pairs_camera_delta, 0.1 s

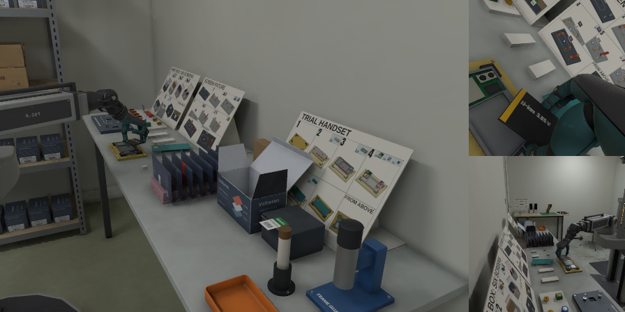R -408 -61 1558, 3 94 34, 68 -27 68, 54, tips 15 12 122, 24 81 123, 6 81 123, -8 28 67, -17 31 59. Base. Camera 1345, 2 -94 -35

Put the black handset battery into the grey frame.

position x=-29 y=+5 z=+6 rotation rx=-0.2 ry=+11.3 rz=+4.1 grip=-14 thumb thumb_x=+0 thumb_y=+7 thumb_z=-1 index index_x=+0 index_y=-5 index_z=+0 middle middle_x=+0 middle_y=-5 middle_z=-1 ring ring_x=+0 ring_y=+0 ring_z=-2 little little_x=+0 little_y=+0 little_z=+1
